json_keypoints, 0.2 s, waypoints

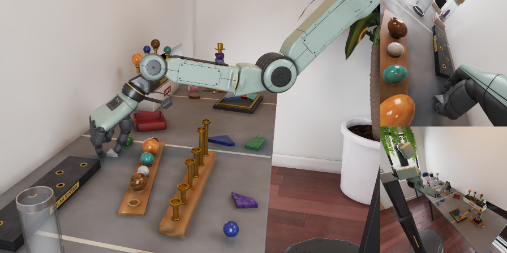R 789 237 20, 21 -17 -96, 66 75 1, 16, tips 19 32 149, 20 81 150, 8 53 89, -13 48 80. Base. Camera 431 1057 452, 14 -91 -38, -99 -16 0
{"arm": {"points": [763.4, 257.1, 135.3, 776.8, 223.1, 19.6, 800.5, 250.2, 20.0], "thumb": [19.1, 31.5, 148.8], "index": [20.1, 80.6, 150.3], "middle": [8.3, 52.6, 89.3], "ring": [-13.4, 48.3, 80.2]}, "base": [0.0, 0.0, 0.000]}

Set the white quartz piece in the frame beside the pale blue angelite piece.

{"arm": {"points": [763.6, 257.0, 134.1, 779.3, 225.6, 18.4, 798.6, 247.6, 18.8], "thumb": [19.6, 37.0, 148.8], "index": [20.6, 75.1, 150.3], "middle": [8.3, 52.7, 89.4], "ring": [-13.4, 48.5, 80.6]}, "base": [0.1, 0.0, 0.000]}
